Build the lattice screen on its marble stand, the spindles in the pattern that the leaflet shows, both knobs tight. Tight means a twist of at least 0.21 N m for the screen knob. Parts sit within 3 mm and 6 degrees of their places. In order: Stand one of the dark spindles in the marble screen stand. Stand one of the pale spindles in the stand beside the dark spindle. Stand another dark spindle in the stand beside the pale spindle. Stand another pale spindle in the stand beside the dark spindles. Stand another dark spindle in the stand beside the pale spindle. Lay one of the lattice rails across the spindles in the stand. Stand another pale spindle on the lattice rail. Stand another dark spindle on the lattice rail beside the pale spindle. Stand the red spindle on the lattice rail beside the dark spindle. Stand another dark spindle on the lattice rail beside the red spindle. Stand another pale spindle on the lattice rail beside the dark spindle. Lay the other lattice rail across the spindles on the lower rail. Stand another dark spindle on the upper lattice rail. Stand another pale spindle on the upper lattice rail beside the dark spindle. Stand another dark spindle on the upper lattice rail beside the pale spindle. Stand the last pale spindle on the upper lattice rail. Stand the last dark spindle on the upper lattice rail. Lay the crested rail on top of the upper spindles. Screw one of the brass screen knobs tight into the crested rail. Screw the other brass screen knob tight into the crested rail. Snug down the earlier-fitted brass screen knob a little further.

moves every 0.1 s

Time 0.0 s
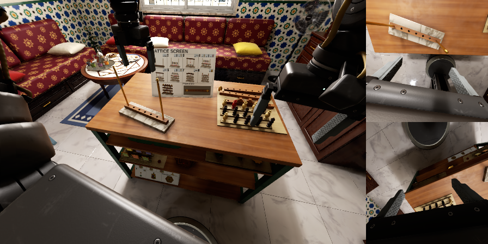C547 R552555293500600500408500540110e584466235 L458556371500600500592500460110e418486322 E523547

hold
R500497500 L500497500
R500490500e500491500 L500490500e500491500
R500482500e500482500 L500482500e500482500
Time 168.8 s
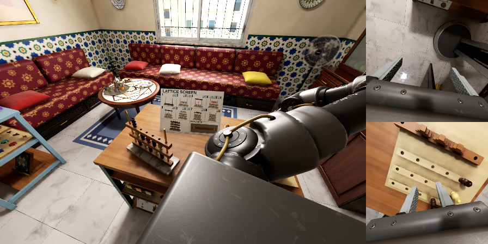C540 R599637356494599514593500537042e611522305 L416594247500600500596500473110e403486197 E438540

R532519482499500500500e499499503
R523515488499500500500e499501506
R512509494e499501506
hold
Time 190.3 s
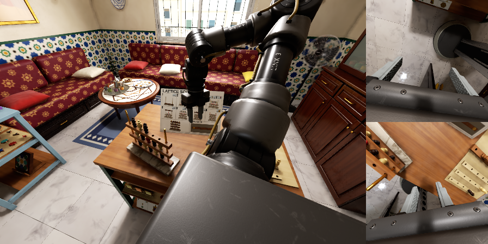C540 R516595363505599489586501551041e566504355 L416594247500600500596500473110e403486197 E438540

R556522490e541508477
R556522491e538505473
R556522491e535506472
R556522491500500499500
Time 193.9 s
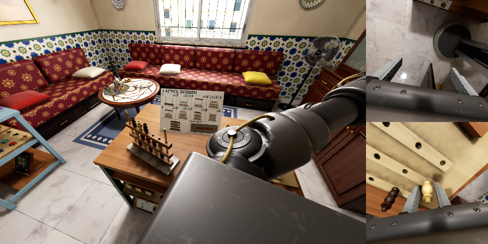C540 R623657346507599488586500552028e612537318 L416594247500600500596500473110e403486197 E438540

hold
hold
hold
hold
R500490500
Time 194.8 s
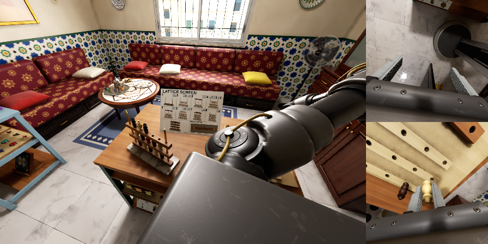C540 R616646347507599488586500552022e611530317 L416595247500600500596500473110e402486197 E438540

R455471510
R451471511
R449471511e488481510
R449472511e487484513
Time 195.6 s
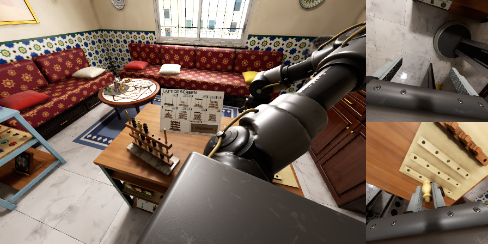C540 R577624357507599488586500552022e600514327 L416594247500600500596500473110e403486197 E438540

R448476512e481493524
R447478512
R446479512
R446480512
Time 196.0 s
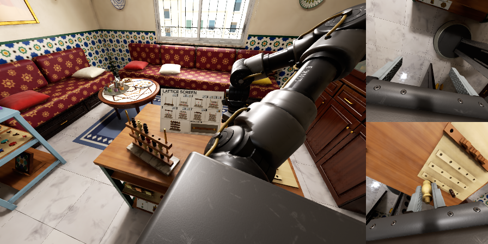C540 R555615362507599488586500552022e592512337 L416594247500600500596500473110e403486197 E438540

R445481512
R445483512
R445484512e467502532
R444485512e461496530
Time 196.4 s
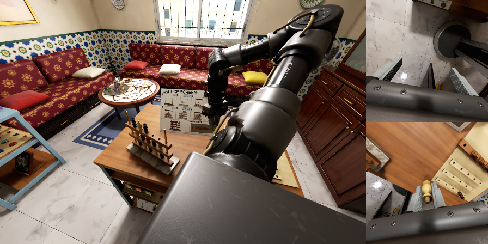C540 R534608367508599488586500552022e581512350 L416594247500600500596500473110e403486197 E438540

R443486511500499500500e461505532
R443488510
R442489508
R442490506
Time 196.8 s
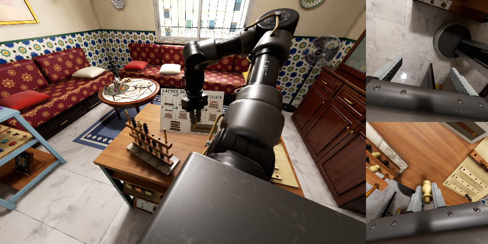C540 R511603370508599488585499552022e564514362 L416594247500600500596500473110e403486197 E438540

R440491502
R440493498
R439495494
R441499490
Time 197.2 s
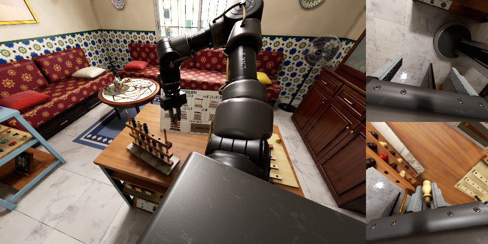C540 R488601370509599488585499552022e541507367 L416594247500600500596500473110e403486197 E438540

R443502487
R445505484
R449506484
R461507488
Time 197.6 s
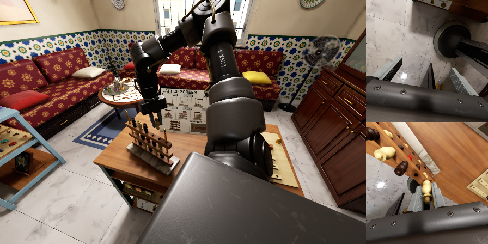C540 R469603364508599488585499552022e519504366 L416594247500600500596500473110e403486197 E438540

R473508492
R486505496
hold
R500499500500500501500
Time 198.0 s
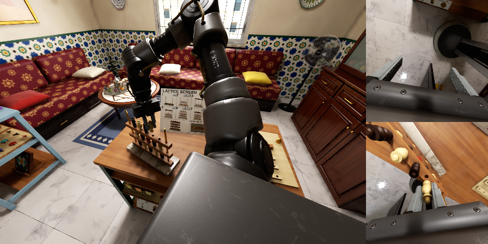C540 R462605362508599488585500552022e512504365 L416594247500600500596500473110e403486197 E438540

R500499500
hold
R500504500
R500512501
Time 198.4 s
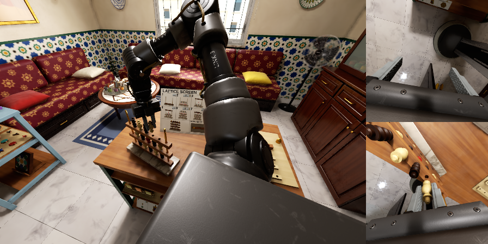C540 R462606362507599488585500552022e512505366 L416594247500600500596500473110e403486197 E438540

R500516501
R500515501
R500513500
R500511500
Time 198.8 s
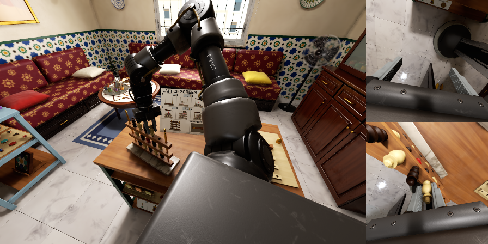C540 R462611362507599488585500552022e510508367 L416594247500600500596500473110e403486197 E438540

R500509500
hold
hold
hold
R500500499500500500514
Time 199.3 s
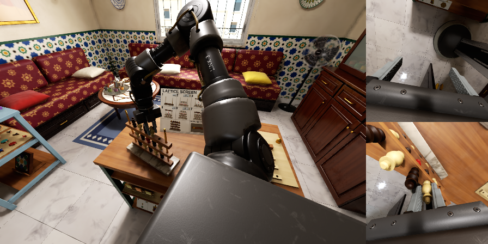C540 R462614363507599488585500552022e509509368 L416594247500600500596500473110e403486197 E438540

hold
hold
R500500500
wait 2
R500488500
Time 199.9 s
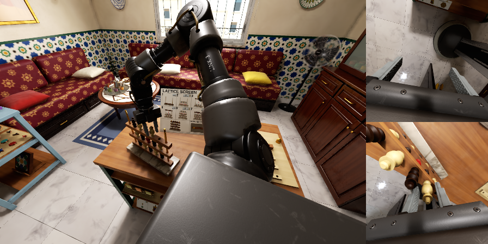C540 R462614363507599488585500552036e509509368 L416594247500600500596500473110e403486197 E438540

R501476500
R506461499
R515454497499499499500
R529455496498498498500
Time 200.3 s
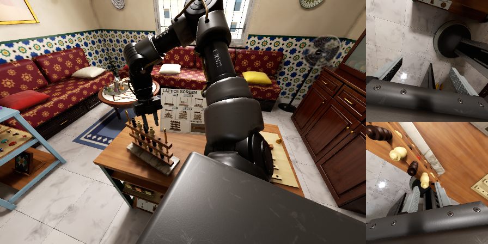C540 R463603362507599488585500552036e516502364 L416594247500600500596500473110e403486197 E438540

R543464495497497498500
R553475496496496497500
R558483498495496497503
R561489499495496496500
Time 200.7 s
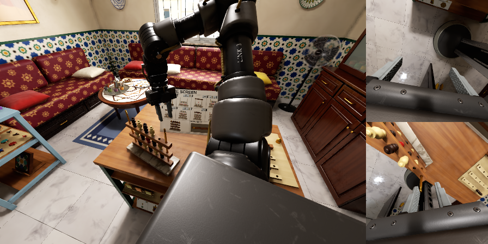C540 R483589361511598483583501556036e535498361 L416594247500600500596500473110e403486197 E438540

R561493499495496496504e545499491
R561499498496496495500e539493485
R562505497496496496500e537493482
R560512494497497497500e538501485
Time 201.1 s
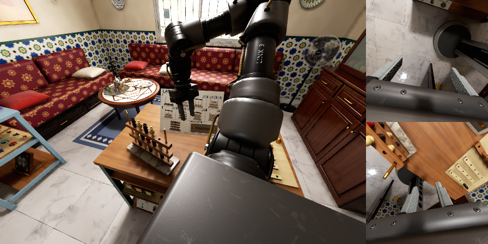C540 R507588360516596478580501561040e552497356 L416594247500600500596500473110e403486197 E438540

R559517492498497497500e535500483
R558522490498498497500e533503484
R556524489498499498503e534507485
R554525488499499499500
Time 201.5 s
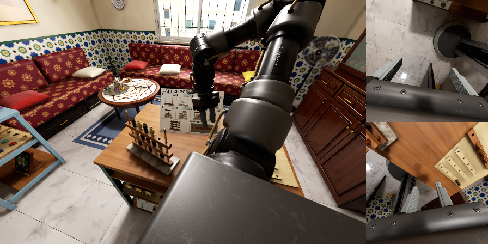C540 R530596356519595475578501563040e567499350 L416594247500600500596500473110e403486197 E438540

R553526488
R553527487500499499500
R552528486500499498500
R551529486
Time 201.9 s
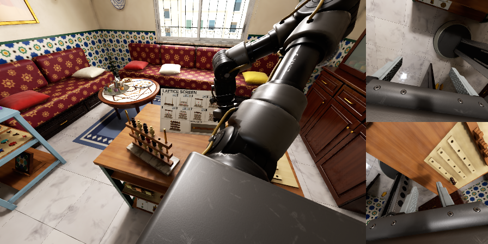C540 R551607351520595475577501563043e580504343 L416594247500600500596500473110e402486197 E438540

R550529486500499499500
R550530486
R550530486
R551530485499500499500
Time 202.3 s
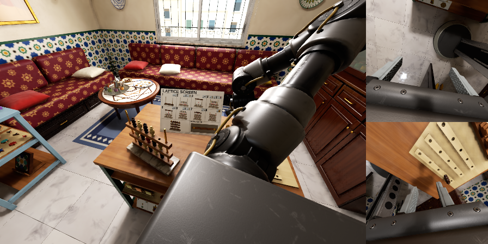C540 R571619345520595475577501564043e590508337 L416594247500600500596500473110e403486197 E438540

R551530486
R549530486
R549531486500499499500
R547531486
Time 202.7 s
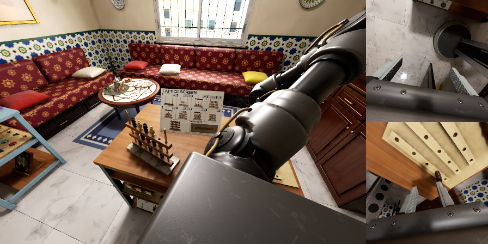C540 R591632339521594474577501564043e597514332 L416594247500600500596500473110e403486197 E438540

R542529487
R533525490
R523520493
R511511497
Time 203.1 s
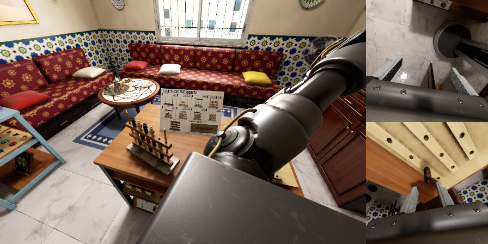C540 R604642335522594474576500565043e601520330 L416594247500600500596500473110e402486197 E438540

hold
hold
hold
hold
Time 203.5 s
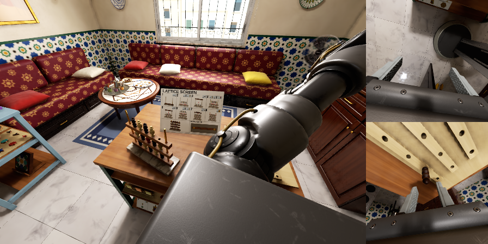C540 R605643335522594474576500565043e602521330 L416594247500600500596500473110e403486197 E438540

R500508500
R500517500
R499525500e504524509
R500528500
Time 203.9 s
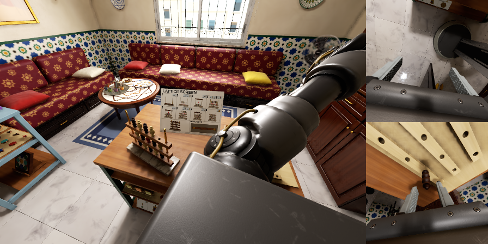C540 R606647335522594474576500565043e602526332 L416594247500600500596500473110e403486197 E438540

R500525500
R500518500
R500509500
R499504500
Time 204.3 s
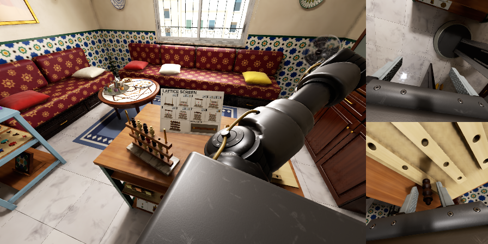C540 R605657335522594474576500565043e603533335 L416594247500600500596500473110e403486197 E438540

hold
R500500499500500500460
R500500500500500500460
R500499500500500500460
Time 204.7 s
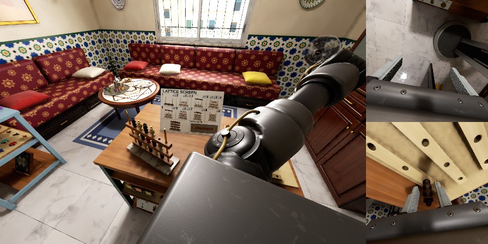C540 R605657335522594474576500565030e603533336 L416594247500600500596500473110e403486197 E438540

R500499500500500500470
hold
hold
hold
hold
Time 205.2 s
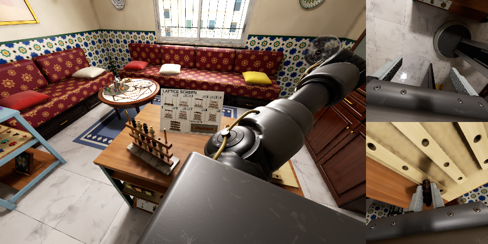C540 R605657335522594474576500565019e603533336 L416594247500600500596500473110e403486197 E438540

R500490500
R498479500
R488471503
R476468506e493479498
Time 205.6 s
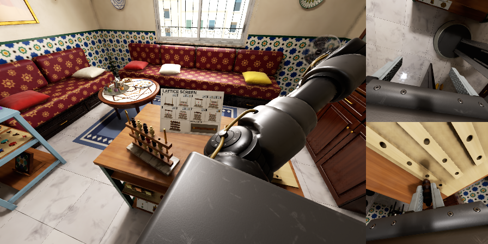C540 R604650335522594474576500565019e602527334 L416594247500600500596500473110e402486197 E438540

R464466510e490479502
R458464513e487479506
R454464513e484480509
R454465513e484483510
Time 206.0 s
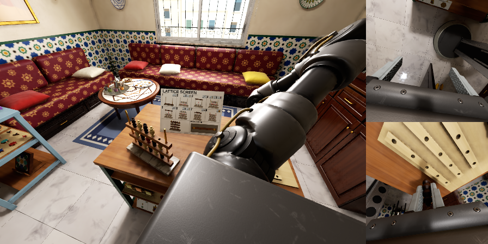C540 R586634341522594474576500565019e597519335 L416594247500600500596500473110e403486197 E438540

R452466513e483486512
R451466514e482488514
R450469514e481492517
R449471515e480496520
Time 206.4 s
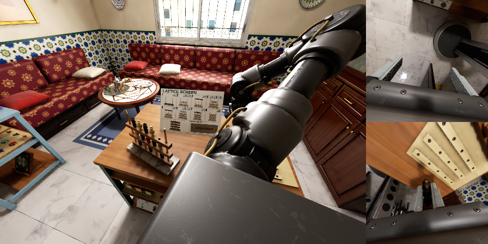C540 R567621346522594474576500565019e590513341 L416594247500600500596500473110e403486197 E438540

R448473515e474493523
R446476515e468491525
R445478515e462489526
R444481515e460492526
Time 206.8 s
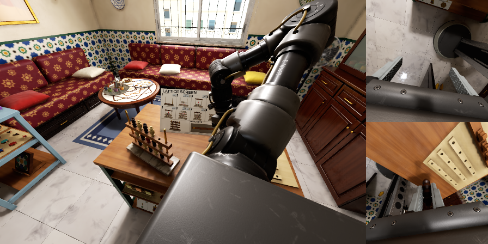C540 R546612353523594474576500565019e578510350 L416594247500600500596500473110e403486197 E438540

R444484516e456490524
R443487516e452490522
R442489516e451493521
R441491516
